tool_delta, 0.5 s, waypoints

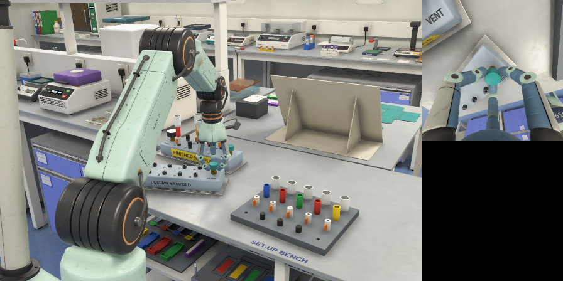R -13 554 1192, 0 100 0, -1 0 -100, 23, tips 0 -20 146, 17 10 146, -17 10 146. Base. Camera 635, -1 37 93, 100 4 0

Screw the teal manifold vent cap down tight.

R500500499500500466510t500495500i504502500m496502501
